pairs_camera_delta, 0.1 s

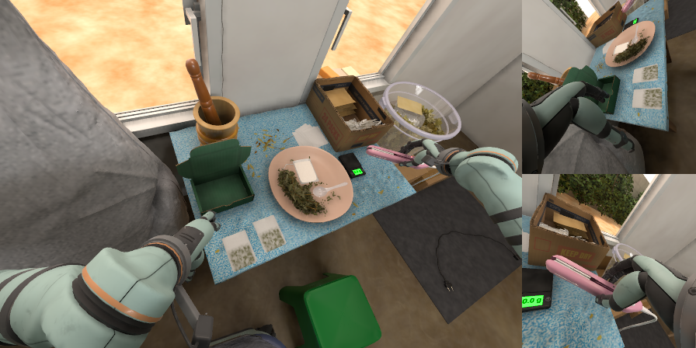R 410 -46 617, -32 27 91, 38 -84 39, 24, tips 11 21 104, 21 57 105, 6 59 105. L -104 134 381, -15 54 83, -34 76 -55, 81, tips 13 9 104, 18 -88 105, 3 -88 105. Base. Head -17 30. Camera 534, 15 -50 -85

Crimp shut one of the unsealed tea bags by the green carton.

R: position x=-15 y=+10 z=-17 rotation rx=+6.4 ry=-0.4 rz=-6.6 grip=-15 thumb thumb_x=+5 thumb_y=+31 thumb_z=-12 index index_x=-3 index_y=-14 index_z=-4 middle middle_x=-1 middle_y=-17 middle_z=-7 | L: position x=+23 y=+10 z=+20 rotation rx=+1.8 ry=-4.4 rz=-7.3 grip=-18 thumb thumb_x=+0 thumb_y=-12 thumb_z=+1 index index_x=+0 index_y=+12 index_z=+1 middle middle_x=+0 middle_y=+12 middle_z=+0 | base forward=+0 left=+0 turn_left=+0.0
